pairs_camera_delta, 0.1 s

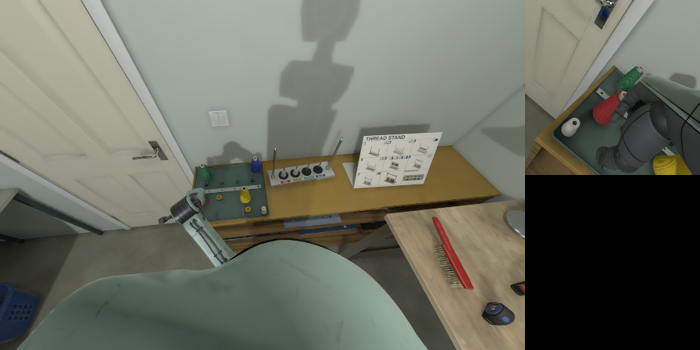R -298 157 824, 1 59 81, -24 -78 57, 29, tips 19 23 148, 20 90 150, 8 52 90, -13 48 80. Base. Head 24 54. Camera 865, 0 -59 -81

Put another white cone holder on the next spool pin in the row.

position x=-38 y=+6 z=+9 rotation rx=-0.1 ry=-0.4 rz=+0.1 grip=+1 thumb thumb_x=+0 thumb_y=+0 thumb_z=+0 index index_x=-1 index_y=+0 index_z=+0 middle middle_x=+0 middle_y=+0 middle_z=+0 ring ring_x=+0 ring_y=+0 ring_z=+0 | base forward=+0 left=+0 turn_left=+0.0
